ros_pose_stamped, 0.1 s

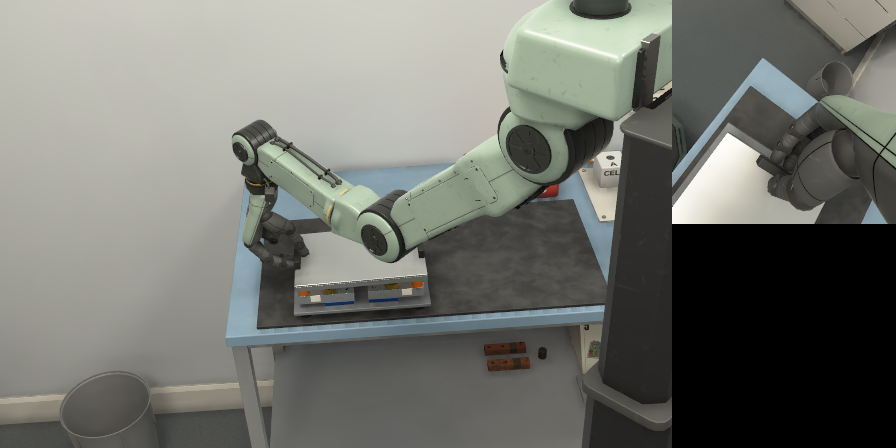R 673 -13 99, -42 -45 -79, 57 55 -62, 15, tips 19 37 149, 31 70 150, 9 73 150, -13 51 67. Base. Camera -502 911 1222, 61 -54 -58, -70 -71 -8
pose: {position: {x: 0.6729, y: -0.0127, z: 0.0993}, orientation: {x: -0.365, y: -0.871, z: 0.306, w: 0.115}}
gripper: {position: 0.0152}
thumb: {thumb_x: 0.0189, thumb_y: 0.0371, thumb_z: 0.1488}
index: {index_x: 0.0306, index_y: 0.0697, index_z: 0.1496}
middle: {middle_x: 0.0085, middle_y: 0.0732, middle_z: 0.1498}
ring: {ring_x: -0.0134, ring_y: 0.0513, ring_z: 0.0673}
base: {forward: 0.0000, left: 0.0000, turn_left: 0.000}

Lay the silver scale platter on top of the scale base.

pose: {position: {x: 0.6720, y: -0.0126, z: 0.0973}, orientation: {x: -0.365, y: -0.871, z: 0.308, w: 0.116}}
gripper: {position: 0.0025}
thumb: {thumb_x: 0.0183, thumb_y: 0.0368, thumb_z: 0.1483}
index: {index_x: 0.0306, index_y: 0.0701, index_z: 0.1490}
middle: {middle_x: 0.0085, middle_y: 0.0730, middle_z: 0.1497}
ring: {ring_x: -0.0135, ring_y: 0.0514, ring_z: 0.0677}
